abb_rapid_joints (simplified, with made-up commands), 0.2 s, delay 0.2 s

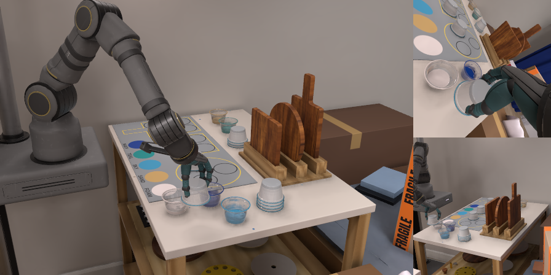R joints 36 32 -25 106 61 61 -130, 361 -276 100, 2 -3 -100, 85 53 0, 53, tips 13 6 105, 20 71 106, 5 71 105. Torso joints 539. Base. Camera 52 -1148 616, 33 86 -38, 93 -36 0
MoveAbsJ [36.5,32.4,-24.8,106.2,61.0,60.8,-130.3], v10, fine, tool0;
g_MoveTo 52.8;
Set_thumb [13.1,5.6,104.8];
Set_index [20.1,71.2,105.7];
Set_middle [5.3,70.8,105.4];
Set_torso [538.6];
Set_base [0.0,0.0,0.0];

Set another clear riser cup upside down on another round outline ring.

MoveAbsJ [23.5,23.2,-18.3,117.2,63.5,48.5,-123.2], v300, fine, tool0;
g_MoveTo 37.8;
Set_thumb [13.5,12.7,104.8];
Set_index [19.9,68.1,105.6];
Set_middle [5.3,67.3,104.7];
Set_base [0.1,0.0,0.0];
